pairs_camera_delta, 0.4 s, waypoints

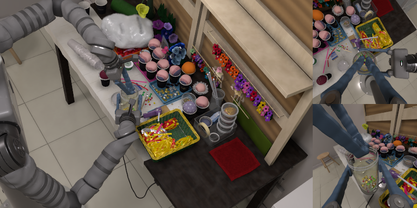R -116 -23 1635, -1 -56 83, 100 5 5, 77. L -110 -58 1580, 36 61 71, -13 78 -61, 4. Camera 2234, 7 -61 -79

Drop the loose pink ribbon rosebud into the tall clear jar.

R: position x=+0 y=+0 z=+0 rotation rx=+0.0 ry=+0.1 rz=+0.0 grip=-9 | L: position x=-1 y=+0 z=+0 grip=+12
